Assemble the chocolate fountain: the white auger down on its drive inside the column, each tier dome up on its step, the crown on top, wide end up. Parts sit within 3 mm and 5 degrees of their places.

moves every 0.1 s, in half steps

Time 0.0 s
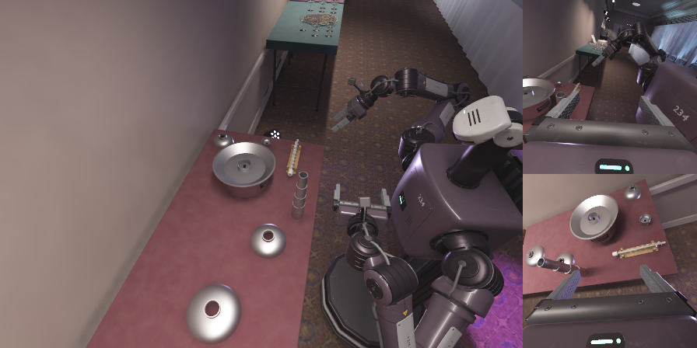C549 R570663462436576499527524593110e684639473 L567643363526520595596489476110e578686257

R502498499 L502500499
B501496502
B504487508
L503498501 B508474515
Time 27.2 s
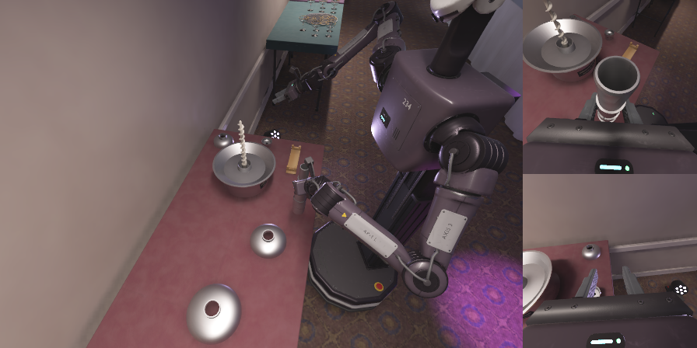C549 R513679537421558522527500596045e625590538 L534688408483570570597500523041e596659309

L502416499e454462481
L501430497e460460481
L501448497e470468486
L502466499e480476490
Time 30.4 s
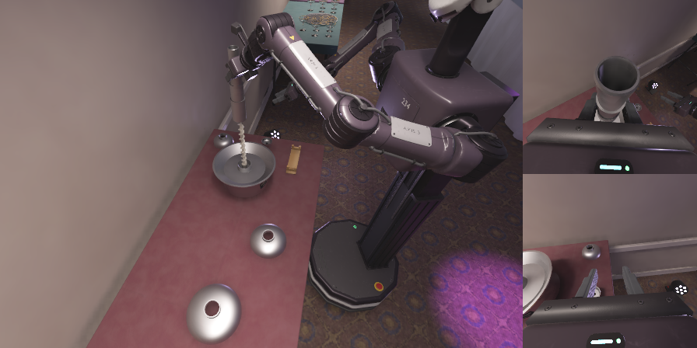C549 R513680537421558522527500596045e625590538 L473607457454569556577500564041e547583361

hold
L506496498
L506496498500500500500
hold
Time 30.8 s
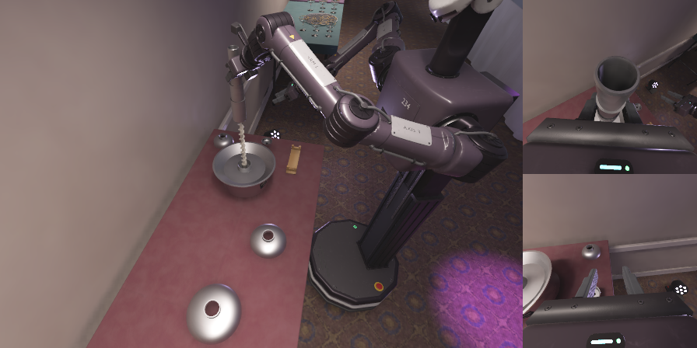C549 R513680537421558522527500596045e625590538 L473607458454569556577500564041e547583362

L504496494
L504500494
L505504496
L505508496500500500500
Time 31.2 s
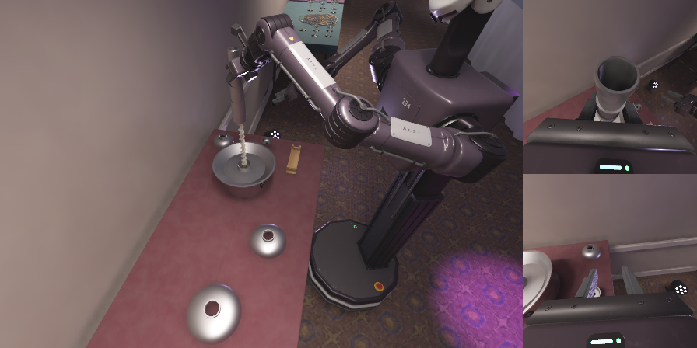C549 R513680537421558522527500596045e625590538 L473609458454569556577500564041e547584361

L507514496
L507520496
L507528496
L505536496
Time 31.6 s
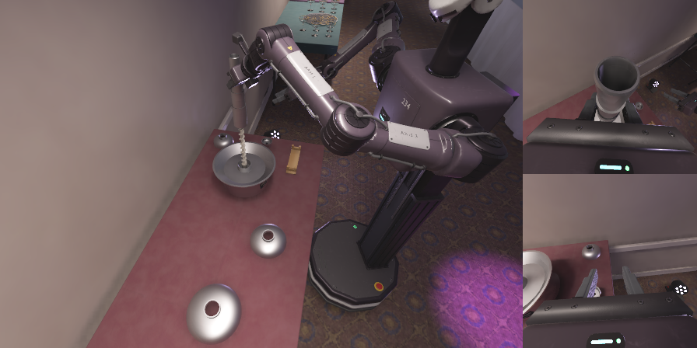C549 R513680537421558522527500596045e625590538 L474615458454569555577500564041e546587359

L505546496
L505560496498500501500
L506568498
L505576496
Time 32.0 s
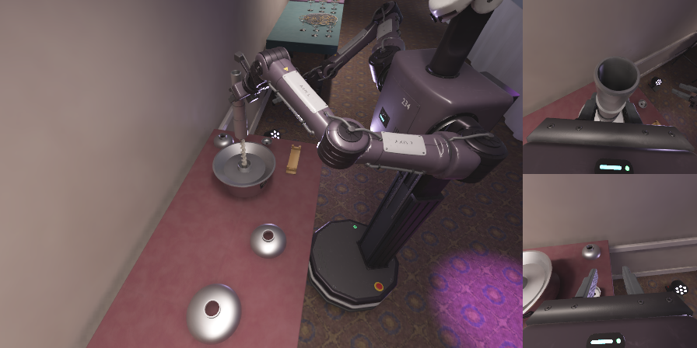C549 R513680537421558522527500596045e625590538 L474630458454570555577500564041e544595357

L505580496
L505582496
L505580496
L505580496
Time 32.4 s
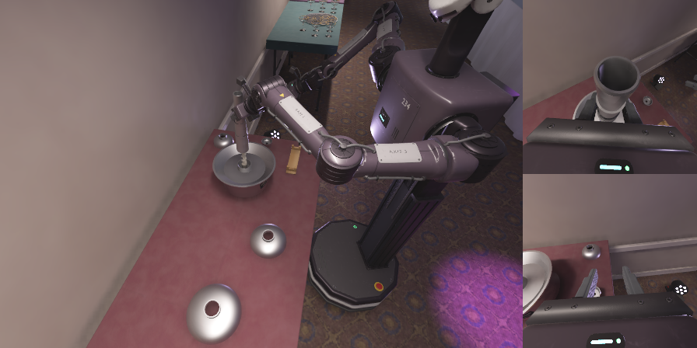C549 R513680537421558522527500596045e625590538 L474650457454570555577500564041e544605354

L505578496
L505574496
L505562496
L505550496
